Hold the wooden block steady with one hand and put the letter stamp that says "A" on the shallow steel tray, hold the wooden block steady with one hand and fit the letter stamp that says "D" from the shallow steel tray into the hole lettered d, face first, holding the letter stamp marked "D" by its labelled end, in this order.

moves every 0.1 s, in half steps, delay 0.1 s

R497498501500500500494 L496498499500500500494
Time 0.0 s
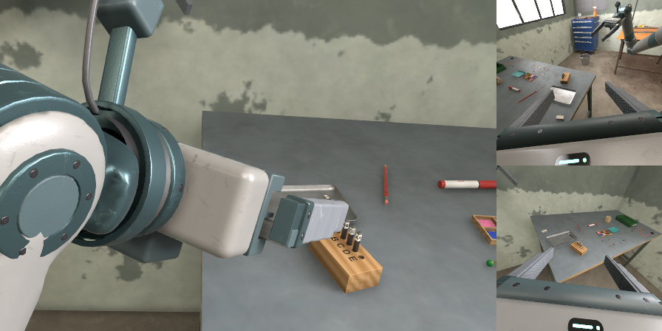C528 R510552342546546576586497449128e444594265 L465542472551545427419497441128e354549529

R502502507500498500500 L504504495500498500500
R510510516503494499478 L512512487499496497480
R525524535504486499500 L534528471499492497500
R541542557508480500482 L557546453497488495482
R555556573511474499500 L574560437495484494500
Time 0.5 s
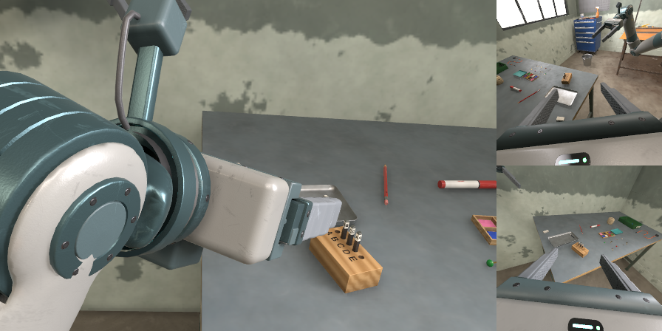C528 R513555346542545579589498454091e445595266 L469546469554544428421498439091e355551529

R562564582511470499482 L582570431496480492482
R565566587511468499500 L585570428496480492500
R564566589513468500482 L585572428496480492482
R564566589513468498500 L585572428496480492500
R565566587513468498482 L587572429496478492482
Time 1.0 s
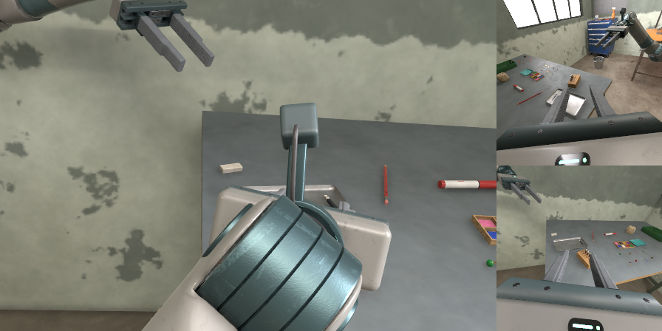C528 R529571367519536591598501479052e455599277 L490563452566539436431499428052e368562520

R565566587511468497500e571506583 L587570429496478492500e558544449
R565566587511468499486e575504595 L587572429496478492482e560546441
R563566587511468499500 L585572428497478491500e562560429
R564564585511468499500 L585572428497478491491e562592402
R561560580511470499500 L585570428494478492500e557622371
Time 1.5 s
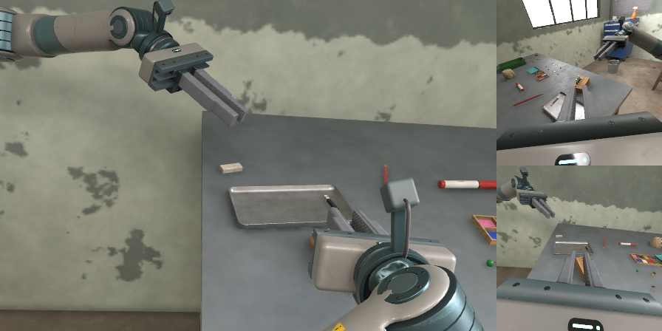C528 R542585384497529596600502502020e468599293 L508578438577534445442500419004e379571510

R555554572511474499500 L587570429494478492500e553626351
R544546562509478499500 L581568433496480492500e546612345
R535536551505482497500 L573562441498480493500e539594347
R524524537503488497500 L560552449497482495500e529574358
R516514524501492498500 L548544460497484495500e523556377
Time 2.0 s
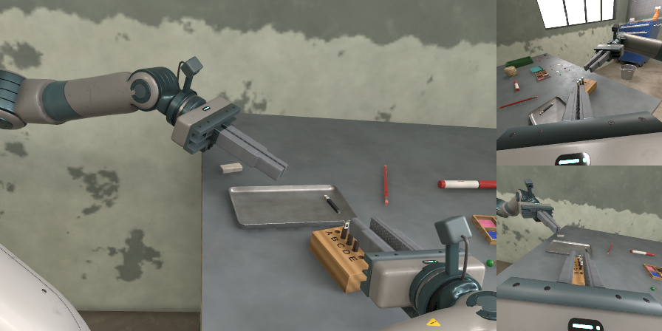C528 R554596398479521595598500522020e483593316 L526593422585528455453500412004e390594480

R506508514500496500500 L536532471e518538403
L524522482499492497500e512524428
L513510492e508514454
Le505506476
hold
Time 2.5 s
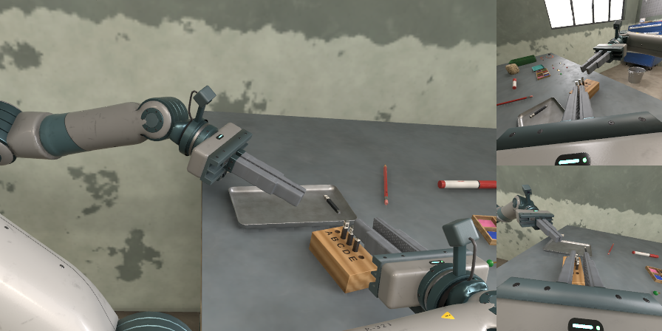C528 R555598401476521595597500524020e487590322 L533599417588526460459500409004e393603461

L497498501
hold
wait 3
R496494501 L496496501
L494494500
hold
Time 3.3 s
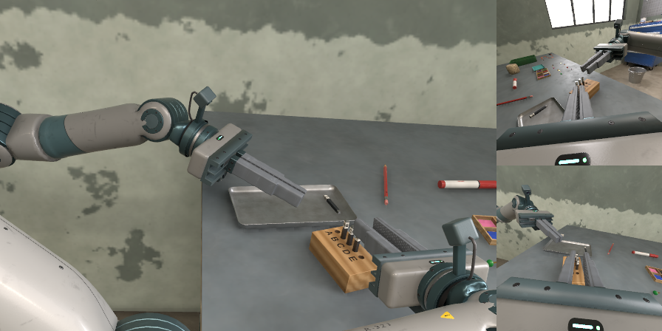C528 R555598401476521595597500524020e487590321 L533599417588526461459500409004e393604460

R496496499 L496496499
hold
hold
R496498501 L505502497
R496502501 L515510492e513494477
R496508501 L532522485e526490458
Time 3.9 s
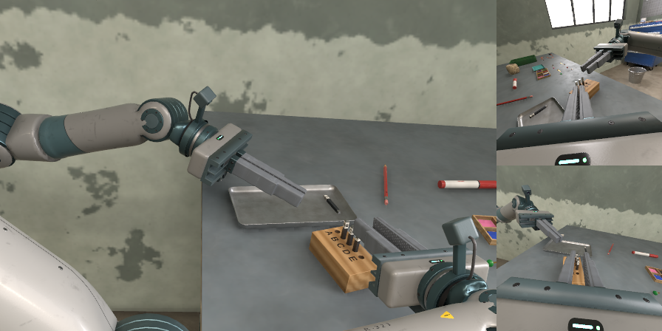C528 R555598400476521595597500524020e487590321 L534599417588526461459500409004e393604459

R496512499 L546532479e536480452
R496516499 L549538477e539472462
R498516499 L541536481e535470473
R497516501 L524528489e524478482
R496514501 L513520493e514486490
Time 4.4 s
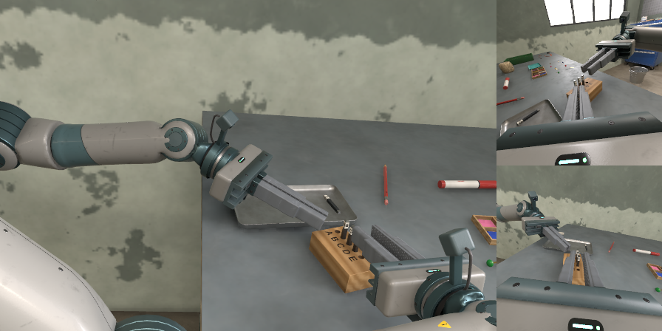C528 R555602400476521595597500524020e487590322 L544607413588526460459500409004e400599451

R496512501 Le508492494
hold
hold
R496498501
L496496501
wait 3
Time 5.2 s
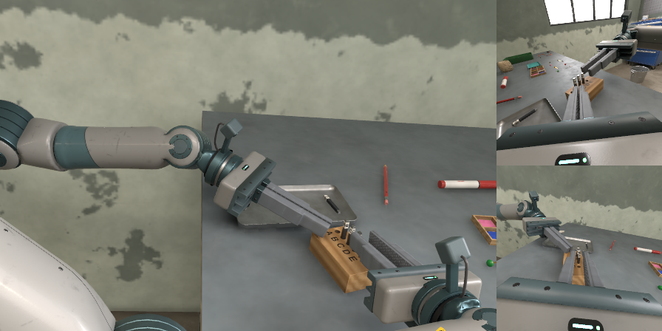C528 R555604400476521595597500524020e487591322 L545609412588526461459500409004e401599451

L496500499
L496504499
L496508499
L496510499
hold
L497510501
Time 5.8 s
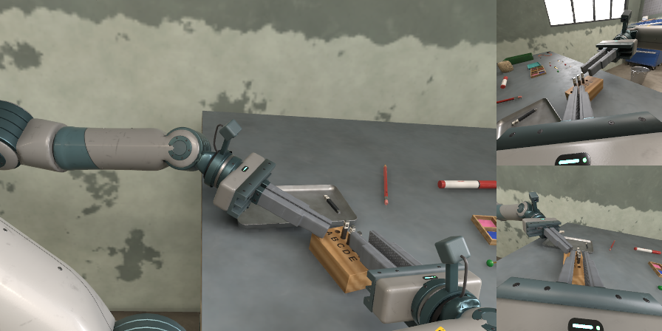C528 R555604400476521595597500524020e487591322 L545609412589525461459500409004e401599450

hold
hold
hold
R497500503
R498502508 L495512503
R496508513
